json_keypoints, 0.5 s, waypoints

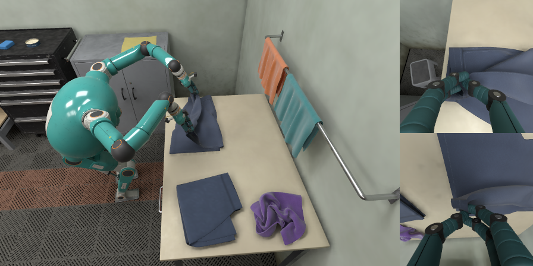R 541 -334 936, 44 -8 -89, 19 98 1, 0, tips 0 -4 145, 12 7 148, -12 -1 146. L 660 15 894, 50 -10 -86, -19 -98 1, 0, tips 0 0 144, 12 -4 147, -12 -16 144. Base. Camera 377 -1134 1802, 18 65 -74, 96 -26 0
{"right": {"points": [488.0, -324.1, 1043.8, 538.9, -343.4, 936.4, 542.7, -323.7, 936.5], "thumb": [0.0, -3.7, 145.2], "index": [11.5, 7.2, 148.1], "middle": [-11.5, -0.8, 145.5]}, "left": {"points": [599.3, 26.7, 997.4, 657.7, 5.0, 894.3, 661.4, 24.6, 894.2], "thumb": [0.0, -0.2, 143.5], "index": [11.5, -3.6, 147.3], "middle": [-11.5, -15.5, 144.1]}, "base": [0.0, 0.0, 0.000]}

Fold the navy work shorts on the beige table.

{"right": {"points": [452.6, -316.5, 1009.1, 501.2, -335.2, 900.5, 505.0, -315.6, 900.6], "thumb": [0.0, 18.5, 131.7], "index": [11.5, -14.2, 137.5], "middle": [-11.5, -16.0, 137.3]}, "left": {"points": [581.4, 30.2, 975.9, 642.2, 7.6, 874.4, 645.9, 27.2, 874.2], "thumb": [0.0, -18.0, 131.5], "index": [11.5, 15.8, 136.9], "middle": [-11.5, -5.5, 140.3]}, "base": [0.2, -0.1, 0.000]}
